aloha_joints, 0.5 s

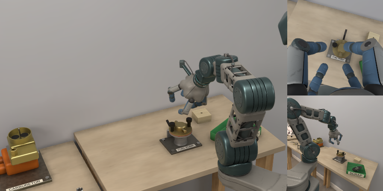R joints -7 41 -31 135 -19 39 123, 552 -93 241, 59 -12 -80, -65 -65 -39, 60, tips 0 -39 157, 39 0 157, 0 40 157, -39 0 158. Torso joints 590. Base. Camera -461 1125 1142, 62 -62 -48, -72 -69 -4
[-0.114, 0.722, -0.547, 2.359, -0.326, 0.687, 2.147, 0.37, 0.000, -0.039, 0.157, 0.039, 0.000, 0.157, 0.000, 0.040, 0.157, -0.039, 0.000, 0.158, 0.590, 0.000, 0.000, 0.000]

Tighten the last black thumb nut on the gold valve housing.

done
